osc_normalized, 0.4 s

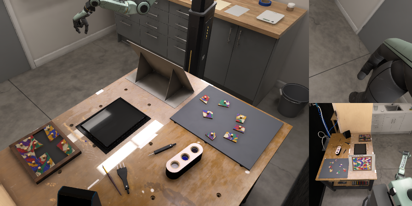R 563 560 143, 0 0 -100, 94 34 0, 17, tips 19 31 149, 20 81 150, 8 53 89, -13 49 79. Base. Camera -750 1712 1027, 37 -62 -69, -85 -52 0

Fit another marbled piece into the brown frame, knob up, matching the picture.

[-0.004, 0.004, 0.001, 0.000, 0.000, 0.000, 0.70, 0.000, 0.000, 0.000, 0.000, 0.000, 0.000, 0.000, 0.000, 0.000, 0.000, 0.000, 0.000, -0.498, 0.032, -0.210]
